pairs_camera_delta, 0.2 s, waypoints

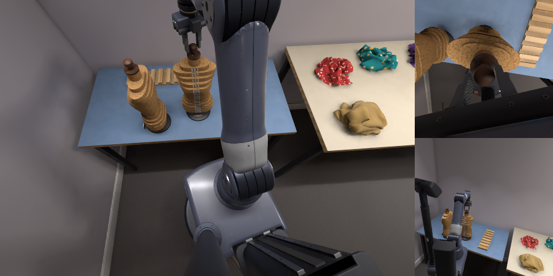R -56 -353 650, 0 43 90, 85 -47 22, 40. Base. Camera 876, 0 -42 -91

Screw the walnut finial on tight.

position x=+0 y=+0 z=+0 rotation rx=+0.0 ry=+0.2 rz=+0.3 grip=-37 | base forward=+0 left=+0 turn_left=+0.0
